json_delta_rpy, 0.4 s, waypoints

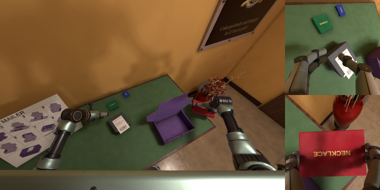R 551 -465 91, 38 -10 -92, -31 -95 -3, 126, tips 0 -88 137, 12 84 139, -12 86 139. L 463 259 141, 42 -35 -84, -1 -93 37, 29, tips 0 23 145, 12 -23 146, -12 -22 146. Base. Head 0 53. Camera 130 1 816, 60 0 -80, 0 -100 0

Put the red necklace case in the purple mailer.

{"right": {"position": {"x": -72.7, "y": 47.6, "z": 33.2}, "rotation": {"roll": 0.7, "pitch": -0.1, "yaw": 13.4}, "thumb": {"thumb_x": 0.0, "thumb_y": 24.4, "thumb_z": 10.1}, "index": {"index_x": 0.0, "index_y": -15.4, "index_z": 6.4}, "middle": {"middle_x": 0.0, "middle_y": -22.7, "middle_z": 9.2}}, "left": {"position": {"x": -1.4, "y": -1.0, "z": 0.9}, "rotation": {"roll": 0.1, "pitch": 0.0, "yaw": 0.0}, "thumb": {"thumb_x": 0.0, "thumb_y": -0.5, "thumb_z": 0.0}, "index": {"index_x": 0.0, "index_y": 0.5, "index_z": -0.1}, "middle": {"middle_x": 0.0, "middle_y": -0.1, "middle_z": -0.1}}, "base": {"forward": 0.0, "left": -0.2, "turn_left": 0.0}}
